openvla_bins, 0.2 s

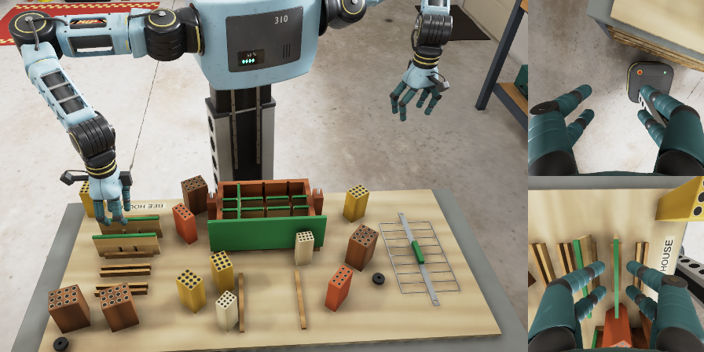R -336 86 991, -1 74 67, -5 -67 74, 26, tips 19 -21 131, 19 21 131, -19 21 131, -19 -21 130. L 393 -176 1152, 0 74 67, -93 24 -27, 59, tips 19 38 131, 19 -38 131, -19 -38 131, -19 38 131. Base. Camera 1681, 0 -74 -67

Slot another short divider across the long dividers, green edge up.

129 128 128 128 128 128 58 128 128 128 128 128 128 128 128 128 128 128 128 128 128 128 128 128 128 137 128 128 128 128 128 128 128 128 128 128 128 128 128 128 128
